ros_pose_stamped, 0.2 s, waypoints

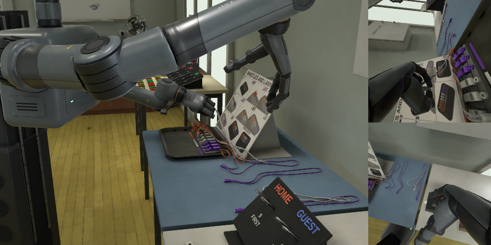R 588 -137 386, -62 24 -75, 78 15 -61, 96, tips 17 -13 122, 29 106 123, 6 107 125, -18 107 121. L 432 500 121, 66 41 -63, -67 70 -26, 0, tips 17 -33 107, 25 -55 109, 6 -44 68, -13 -42 61. Base. Camera 597 -975 558, -18 94 -30, 98 18 -1
right_pose: {position: {x: 0.5880, y: -0.1373, z: 0.3855}, orientation: {x: -0.639, y: -0.682, z: 0.135, w: 0.330}}
right_gripper: {position: 0.0960}
right_thumb: {thumb_x: 0.0168, thumb_y: -0.0127, thumb_z: 0.1219}
right_index: {index_x: 0.0291, index_y: 0.1060, index_z: 0.1235}
right_middle: {middle_x: 0.0056, middle_y: 0.1069, middle_z: 0.1246}
right_ring: {ring_x: -0.0180, ring_y: 0.1068, ring_z: 0.1211}
left_pose: {position: {x: 0.4322, y: 0.5003, z: 0.1206}, orientation: {x: -0.387, y: 0.815, z: 0.046, w: 0.429}}
left_gripper: {position: 0.0000}
left_thumb: {thumb_x: 0.0166, thumb_y: -0.0330, thumb_z: 0.1072}
left_index: {index_x: 0.0246, index_y: -0.0550, index_z: 0.1093}
left_middle: {middle_x: 0.0056, middle_y: -0.0440, middle_z: 0.0683}
left_ring: {ring_x: -0.0134, ring_y: -0.0416, ring_z: 0.0609}
base: {forward: 0.0000, left: 0.0000, turn_left: 0.000}

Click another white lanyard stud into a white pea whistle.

right_pose: {position: {x: 0.5890, y: -0.1375, z: 0.3848}, orientation: {x: -0.639, y: -0.681, z: 0.136, w: 0.330}}
right_thumb: {thumb_x: 0.0168, thumb_y: -0.0126, thumb_z: 0.1220}
right_index: {index_x: 0.0291, index_y: 0.1059, index_z: 0.1235}
left_pose: {position: {x: 0.4729, y: 0.4931, z: 0.1644}, orientation: {x: -0.376, y: 0.862, z: -0.042, w: 0.337}}
left_thumb: {thumb_x: 0.0177, thumb_y: -0.0365, thumb_z: 0.1063}
left_index: {index_x: 0.0246, index_y: -0.0517, index_z: 0.1078}
left_middle: {middle_x: 0.0056, middle_y: -0.0438, middle_z: 0.0676}
left_ring: {ring_x: -0.0135, ring_y: -0.0414, ring_z: 0.0602}
